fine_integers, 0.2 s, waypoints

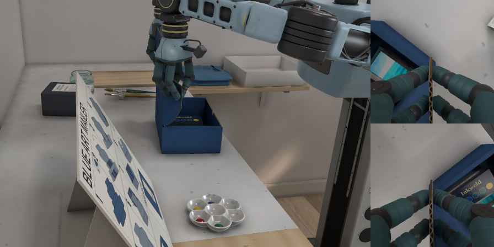R 536 -118 177, -1 0 -100, -78 62 1, 0, tips 19 -7 130, 19 5 131, -19 6 130, -19 -6 131. L 537 154 176, -1 0 -100, 78 62 -1, 0, tips 18 4 130, 19 -8 131, -19 -7 130, -19 5 130. Base. Camera 657 1097 486, -15 -91 -38, -99 14 5
53570,-11765,17694,13596,-28250,-48,0,1863,-663,12969,1857,527,13051,-1857,566,13031,-1857,-630,13060,53709,15422,17606,-13651,-28180,74,0,1833,437,13048,1857,-754,13078,-1857,-684,13040,-1857,522,13011,0,0,0

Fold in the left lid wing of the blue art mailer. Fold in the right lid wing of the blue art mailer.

53849,-10728,17688,8369,-30301,-64,43,1863,2149,10967,1857,-3492,9307,-1857,-3383,9374,-1857,3531,9273,53950,14397,17644,-8438,-30247,64,0,1832,-2601,10798,1857,3468,9304,-1857,3433,9363,-1857,-3412,9457,4,-8,-2
